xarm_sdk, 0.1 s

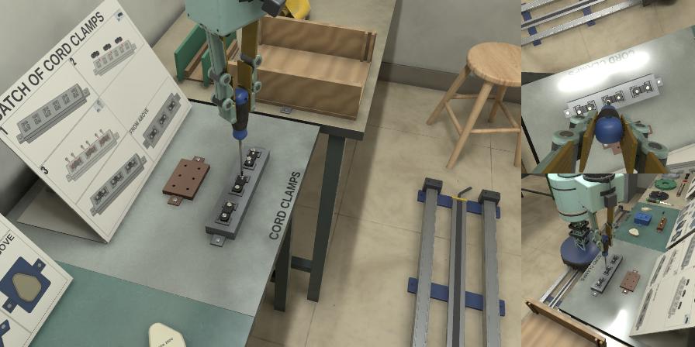R 630 -604 214, 0 0 -100, 45 89 0, 32. Camera 394 28 726, 21 -67 -71, -96 -29 0
arm.set_servo_cartesian([630.4, -603.9, 214.2, -179.9, 0.3, 153.0])
arm.set_gripper_position(154)

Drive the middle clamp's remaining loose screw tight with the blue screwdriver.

arm.set_servo_cartesian([631.3, -603.8, 220.2, -179.9, 0.3, 159.0])
arm.set_gripper_position(0)
